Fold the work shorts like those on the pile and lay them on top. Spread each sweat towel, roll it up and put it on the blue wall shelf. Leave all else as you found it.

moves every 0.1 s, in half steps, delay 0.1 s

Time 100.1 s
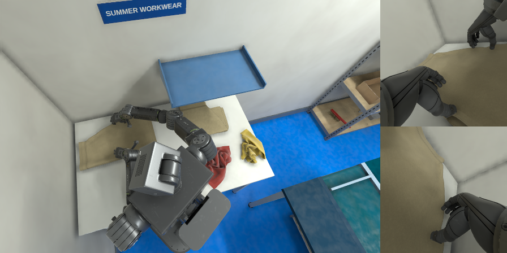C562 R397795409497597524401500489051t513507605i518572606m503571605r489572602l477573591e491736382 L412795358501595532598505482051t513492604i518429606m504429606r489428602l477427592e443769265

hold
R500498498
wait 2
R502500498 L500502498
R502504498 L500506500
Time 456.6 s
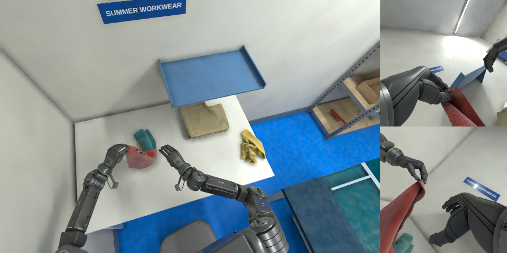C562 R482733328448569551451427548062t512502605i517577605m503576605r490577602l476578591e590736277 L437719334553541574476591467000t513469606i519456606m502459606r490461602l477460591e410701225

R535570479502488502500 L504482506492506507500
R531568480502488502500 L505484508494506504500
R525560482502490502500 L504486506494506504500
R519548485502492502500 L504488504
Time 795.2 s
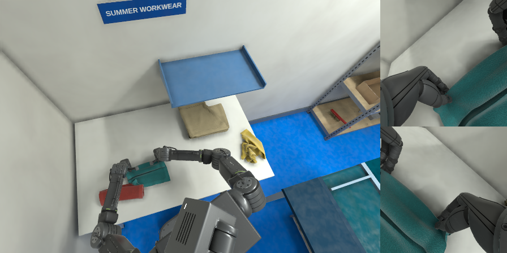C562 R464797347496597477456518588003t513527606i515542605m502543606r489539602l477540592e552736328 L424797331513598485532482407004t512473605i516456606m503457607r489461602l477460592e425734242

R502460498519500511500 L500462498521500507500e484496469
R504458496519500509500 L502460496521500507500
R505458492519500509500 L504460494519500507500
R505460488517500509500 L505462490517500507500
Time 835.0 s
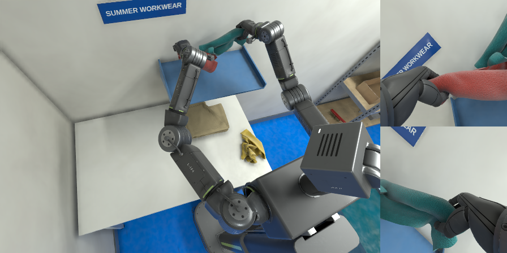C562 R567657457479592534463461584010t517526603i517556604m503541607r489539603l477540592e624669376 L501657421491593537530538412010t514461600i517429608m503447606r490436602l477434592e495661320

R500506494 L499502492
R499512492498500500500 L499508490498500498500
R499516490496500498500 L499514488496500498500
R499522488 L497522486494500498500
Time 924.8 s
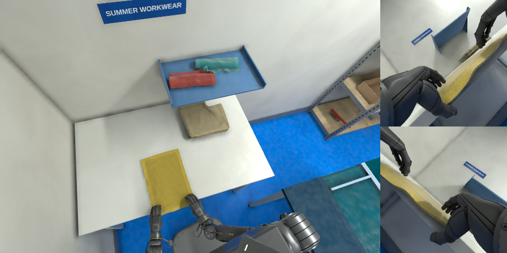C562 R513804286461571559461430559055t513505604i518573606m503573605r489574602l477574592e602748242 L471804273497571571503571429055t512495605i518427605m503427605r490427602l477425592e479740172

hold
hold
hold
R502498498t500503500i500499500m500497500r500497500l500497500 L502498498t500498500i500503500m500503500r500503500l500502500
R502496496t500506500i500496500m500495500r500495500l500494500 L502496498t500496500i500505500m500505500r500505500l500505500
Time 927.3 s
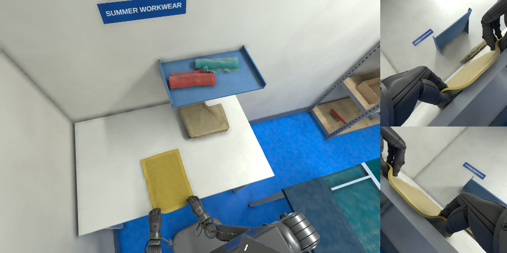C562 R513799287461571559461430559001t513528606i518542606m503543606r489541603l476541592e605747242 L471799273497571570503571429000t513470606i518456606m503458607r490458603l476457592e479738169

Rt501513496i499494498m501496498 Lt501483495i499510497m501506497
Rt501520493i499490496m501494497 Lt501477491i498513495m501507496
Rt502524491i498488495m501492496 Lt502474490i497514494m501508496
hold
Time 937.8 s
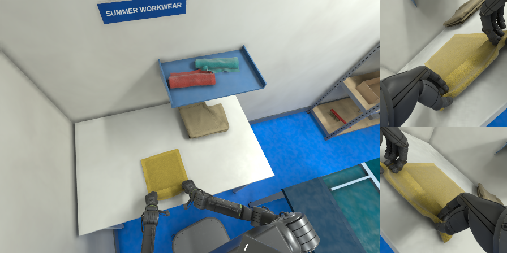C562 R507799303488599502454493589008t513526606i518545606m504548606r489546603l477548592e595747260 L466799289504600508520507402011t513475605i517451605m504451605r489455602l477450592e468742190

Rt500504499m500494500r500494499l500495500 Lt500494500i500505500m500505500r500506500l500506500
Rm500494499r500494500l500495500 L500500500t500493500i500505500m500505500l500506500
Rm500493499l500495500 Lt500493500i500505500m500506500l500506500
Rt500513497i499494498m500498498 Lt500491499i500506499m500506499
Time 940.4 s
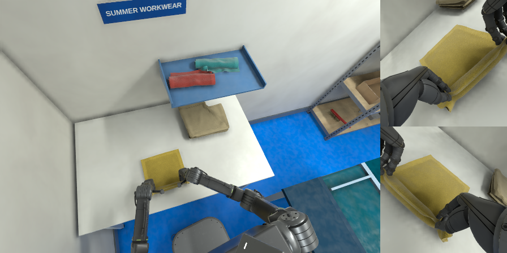C562 R502793315497594467459529586003t513527606i520541605m504544605r489539603l476540592e584740280 L462793301515595474520471406000t513470606i519457606m504457606r489461603l476460592e462739217

R497518512e491488521 L497516514
R498512506e495492514
L500506502
R502502500
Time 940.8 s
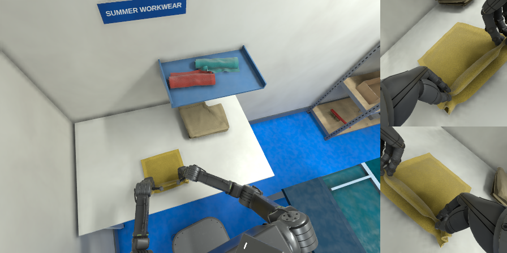C562 R502796317497594467459529586003t513527606i520541605m504544605r489539603l476540592e583739283 L461795304515595473520471407000t513470606i519457606m504457606r489461603l476460592e463739219

hold
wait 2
R502498502498500500500 L500498502
R500498504496500498500e495490516 L498498504498500500500
R501498508e494486525 L498496506496500498500
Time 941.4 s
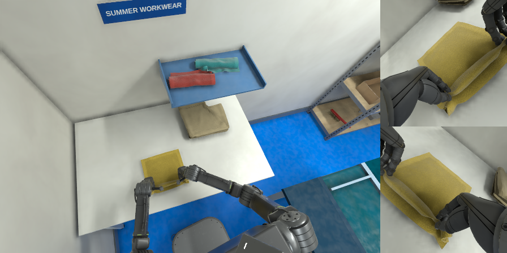C562 R502796318497594467459529586003t513527606i520541605m504544605r489539603l476540592e583739284 L461796304515595473520471407000t513470606i519457606m504457606r489461603l476460592e463739219

R499498510494500496500e492484527 L497496510494500498500
R499498512e489486521 L497498510494500498500
R499500512494500498500 L497500510494500498500
R499500510496500498500 L497500510
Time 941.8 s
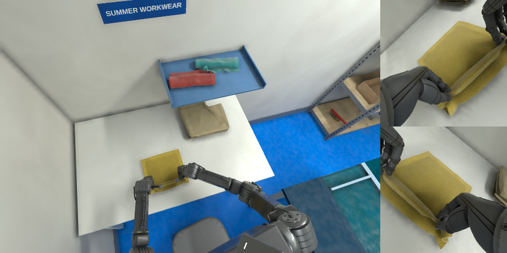C562 R501796319498593464459532585003t513527606i520541605m504544605r489539603l476540592e582736287 L460796305516594470520467408000t513470606i519457606m504457606r489461603l476460592e462738223

R501502508 L498502506
hold
hold
hold
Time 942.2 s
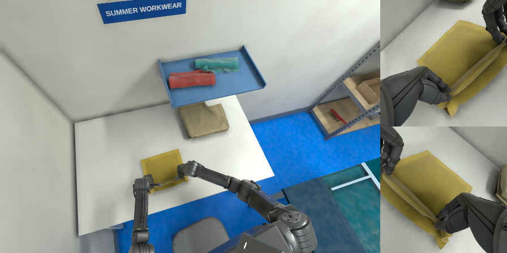C562 R501796321499593462460534585003t513527606i520541605m504544605r489539603l476540592e581736288 L460796307516594469520466408000t513470606i519457606m504457606r489461603l476460592e463738224

hold
R500496504502500500500t501519494i497492497m499498499r500502500l500502500 L498496504502500502500t501482493i498507497m500504498r500498500l500498500
R497494508504500502500t500505497i499504500m499508500r499513501l498510502 L499494508504500502500t501496498i499495501m499493500r499487501l498489501
R497494508506500502500t500490499i499519501m499519500r500520500l499523501 L499494510506500504500t500513499i500482501m500481500r499476501l498479501
R497494508508500503500t500484499i500522500m500521499r501520499l500523500 L499494510508500503500t500519499i499480500m500479500r501476500l501475500
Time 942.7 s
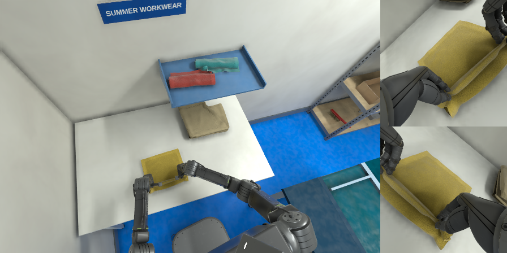C562 R500796322498593464459532585010t513527605i518547607m503552605r488551604l475551594e580735288 L459795308515594471520468407008t513470605i518451607m503449606r488449604l474450593e463737225

R496494506508500503500t500483500i499521499r501512499 L499496508508500503500t500520499i499480498m500483499r501485499
R498496506510500503500t500491500i499511498m500507500r501510499l501508499 L499496508508500501500t500510499i499490498m500492499r501493499l502492499
R498496506508500501500t500497500l501504499 L499496508508500501500l501497499
R499498508508500501500l501503499 L499496508508500501500
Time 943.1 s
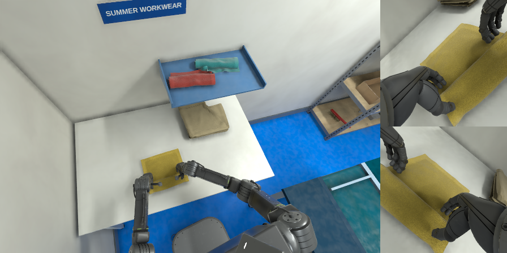C562 R500795323497595469459527587043t513511605i517566605m503567605r489566602l476567592e581736288 L459795310514596475521473406042t513488604i517433605m503433605r489434603l477432592e463738224

R497498510508500501500 L501498508508500503500
R497498508508498503500 L501498508508500503500
R497498508508498503500 L501498510508500503500
R499498508508500503500 L499498510508500503500
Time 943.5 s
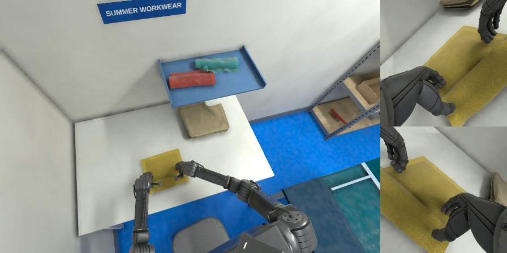C562 R499795325496596473458523588043t513511605i517567605m503567605r490567602l477569592e580736288 L458795312512597480521477405043t513488604i517433605m503433605r489433603l477432592e463738224

R499498508508500503500 L499498508508500503500
R499498508508500503500 L499498508508500501500
R498500506508500501500 L500498506508500501500
R498500504508500501500 L500500504508500501500
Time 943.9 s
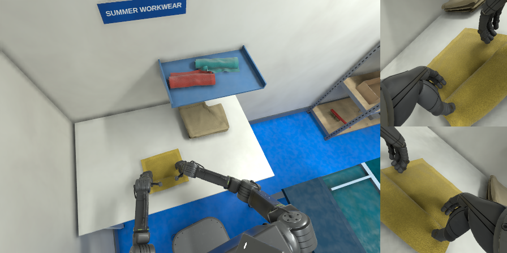C562 R498795327495597477458518589043t513511605i517567605m503567605r490567602l477569592e581736288 L458795313511598484521482404043t513488604i517433605m503433605r489433603l477432592e463738224

hold
hold
hold
hold
R504490496504498500500 L502490496502500502500
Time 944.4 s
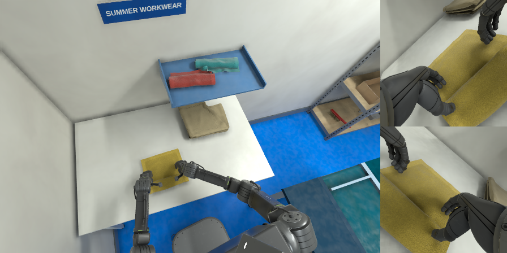C562 R498795327494598480458516589043t513511605i517567605m503567605r490567602l477569592e580736287 L458795314511598486521484404043t513488604i517433605m503433605r489433603l477432592e464738223

R506482494506496500500 L503482492504502504500
R509476483510494499500 L507474481508504505500
R512476473512494499500 L510474471510504505500
R517482461510496501500 L513482459
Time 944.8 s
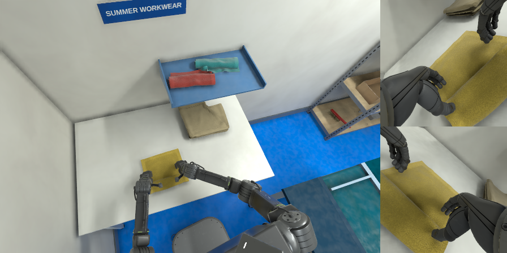C562 R499793326495598483456513589043t513511605i517567605m503567605r490567602l477569592e583737287 L458792312508599489520488403043t513488604i517433605m503433605r489433603l477432592e463739219

R517488453508498501500 L514488451506502504500
R518494449 L516494449504500502500
R516498449504498502500 L516498449504500502500
R515508453508498503500 L515506453508500501500
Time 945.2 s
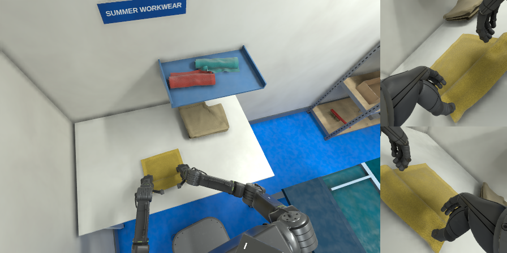C562 R501791319495599488454508589043t513511605i517567605m503567605r490567602l477569592e588739283 L460791305507600493520492402043t513488604i517433605m503433605r489433603l477432592e462741209

R513518461513500507500 L511518461514500503500
R510532473517500509500e522512474 L508532471518500503500
R509540483519500511500 L507540481520500503500
R505540492519500511500 L505540490520500505500
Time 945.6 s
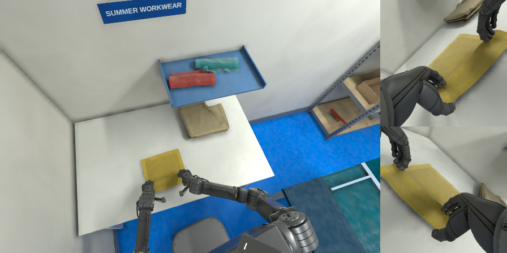C562 R503794313491599495454500589043t513511605i517567605m503567605r490567602l477569592e592742278 L462794299505600501520500402043t513488604i517433605m503433605r489433603l477432592e464742201

R504532494517500509500 L504534494520500505500
R502520496513500507500
R502510496 L502510496508500501500
L502504498
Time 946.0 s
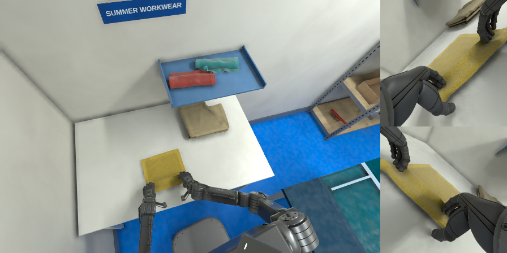C562 R503799313486599504454490588043t513511605i517567605m503567605r490567602l477569592e593743275 L462799299503599511520510402043t513488604i517433605m503433605r489433603l477432592e467742198

Ri501500501m501499500 Li500501501
hold
Lm500501501
R500502500t500505500i500495500m500495500r500495500l500494500 L500500502t500495501i500505500m500505501r500505500l500504500
R498500506 L500500506m500505500
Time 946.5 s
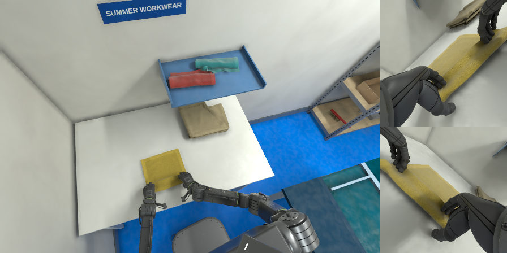C562 R503799313486599505454489588043t513512605i518567606m504567605r490567602l477569592e593743275 L462799298503599512520511403042t513488604i517433606m503433605r489433603l477432592e467742198

R497500508t500505500i500494500r500495500l500494500 L499500510i500506500m500506500r500506500l500504500
R497500508t500505500i500494500m500495501r500495500l500494500 L499500510t500495500i500506500m500506500r500506499l500504500
R497500508t500505500i500494500r500495500l500494500 L499500508t500495500i500506500m500505500r500506500l500504500
R497500508t500504500i500493500m500496501r500495500l500495500 L501500508t500494500i500507500m500505500r500506500l500504500
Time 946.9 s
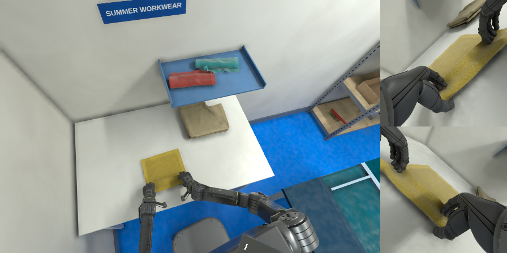C562 R502799314486599505454489588030t513518605i518560606m504561605r490561602l477560592e592743276 L462799300503599512520511403029t513482605i517440606m503440605r489441602l477437592e467743199

R499500508t500505500i500493500m500495500r500495500l500495500 L500500506t500494500i500507500m500505500r500505500l500505500
R498500506t500505500i500493500m500495500r500495500l500495500 L500500506t500494499i500507499m500505500r500506500l500505500
R498500506t500505500i500492499m500495500r500495500l500495500 L498500506t500495499i500508499m500505500r500506500l500505500
R498500506t500505500i500492499m500495500r500495500l500495500 L498500506t500495499i500507499m500504500r500506500l500505500
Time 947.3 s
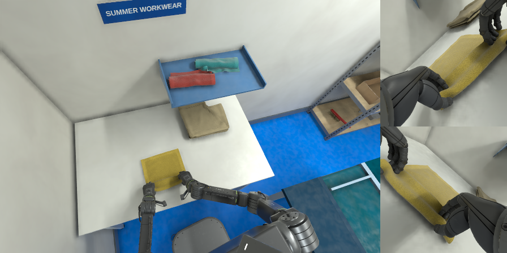C562 R502799315486599505454489588018t513523605i518553606m504555605r490555602l477554592e592743276 L462799301503599512520511403016t513475605i518447606m503446605r489447603l477443592e467743201

R498502506t499506499i500492499m500495500r500495500l500495500 L500500506t500496500i500506500m500504501r500506499l500506500
R498502506t499507499m500495500r500495500l500495500 L500500506t500495500i500507500m500504501r500506499l500506500
Rt499507499i500493499m500495500r500495500l500495500 Lt500494500i500507500m500504501r500506500l500506500
Rt500502499i500493499m500495500r500495500l500495500 Lt500497499i500509498m500505500r500505500l500506500
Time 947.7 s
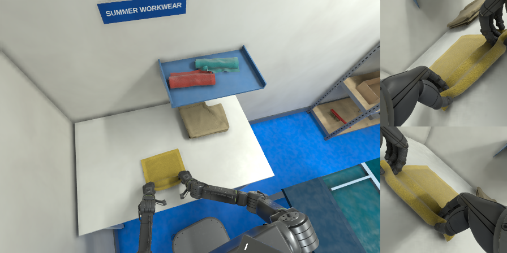C562 R501799316486599505454489588010t513525605i518546606m504549606r490549602l476548592e591742277 L461799303503599512520511403011t512476605i518452607m503452605r489454602l476450592e467743202

Rm500494500r500495500l501495500 Li500505499m500506500r500506500l500506500
Ri499494498m500494499r500495500l501495500 Lm500506500r501506499l501506500
Rm500493499r500494500 Lm500505499l501505500
Rm500493499r500494500 Lt501494499i499504499m500501499
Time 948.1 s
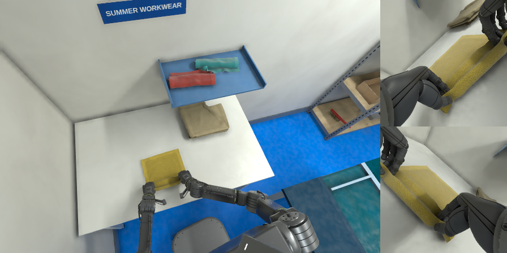C562 R501798317485599505454489588008t514523605i518541605m503545606r490544603l477541592e591742277 L461799303503599512520511403006t512475605i518456606m503458606r489460602l477458592e467743202

Rt499505499i499500500m500498499l500499500 Lt501487497i499507497m500502498r500501500
Rt499511498i500497499m500498498 Lt502482495i499509496m500503498
Rt500517495i499494497m500496497r500498499 Lt502481494i499510496m501504498
Rt500520494i499492496
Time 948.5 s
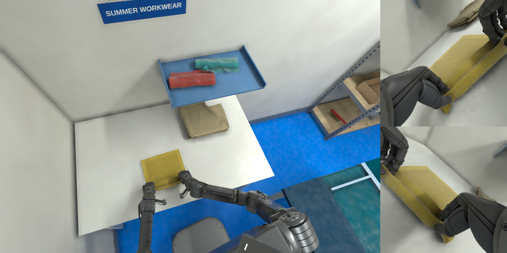C562 R501798317486599505454489588006t514524605i518541605m503544606r490540603l477540592e591742277 L461799303503599512520511403003t512473605i518457606m503458605r489461603l477460592e467743202

Rm501495497
Ri500491497 Lm500505498
hold
Rm500494498
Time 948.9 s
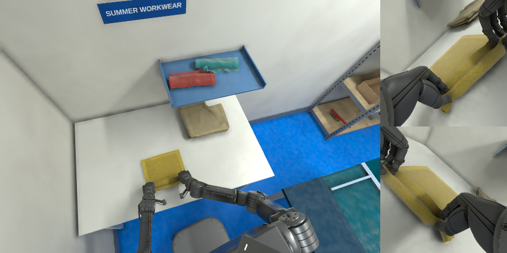C562 R501798317486599505454489588004t514526605i518542605m504544605r489539603l477540592e591742277 L461799303503599512520511403003t512473605i517457606m504458605r489461602l477460592e467743202

Rt500518494i498491496m500493498
R502498502496502498500t500519494i498491496 L500496502496500500500
R502492504492502497500i498490496 L500490502492500499500
R501484508485504493500 L499482508486498497500
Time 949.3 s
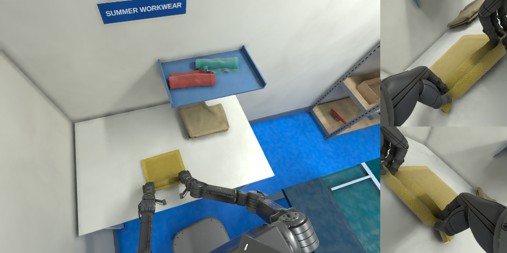C562 R501798317486599504454490588004t514526605i518542605m503543606r489539602l477540592e591742278 L461798303503599511520510402003t512473605i517457606m503458605r489461602l477460592e466742203

R499478512481504489500 L499476512480498495500
R497472516477504488500m501494497 L497470518473498494500
R495472520473504488500 L495470520471498494500
R494474525473504492500 L494472525473498492500i500510496
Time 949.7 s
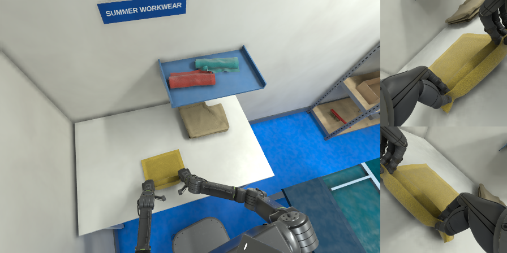C562 R501795319491599494456502590003t513526605i516541605m503542606r490538602l477540592e587740282 L461795305506600499521498402003t512473605i517458605m503458605r489461602l477460592e464741209

R492476527473502494500 L492476527475498492500
R490480529476500496500 L490482529477498492500
R490484531476500496500 L490486531477500492500t502480494i497510496m500506498
R488490533480500497500 L490490533481500493500
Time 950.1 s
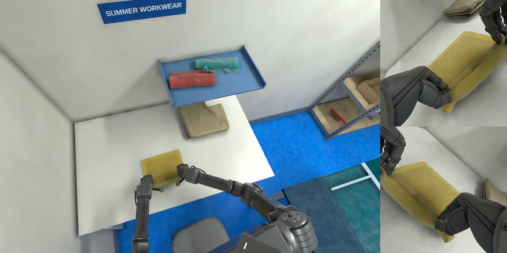C562 R499791323495598479458517589003t513525605i516541605m503542606r490538602l477540592e582737287 L459791309511598485522483404003t513474605i520459605m503458605r489462602l477460592e462739220

R490494533484502497500 L488494533484500495500
R490500533486502499500 L490500533488500495500i500510496m501506497
R490504531488502499500 L490504531490500497500t503479493
R492510529 L490510529
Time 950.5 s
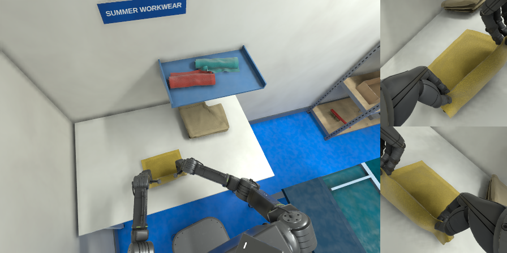C562 R497791328496595469459527587003t513525605i516540605m503542606r490538602l477540592e577733290 L457791314514596476521473406002t512474606i518459605m502459606r489462602l477460592e462735230

R494516525 L492514525i498510496
R495518518 L493516519
R497518512 L497516512
L500510506
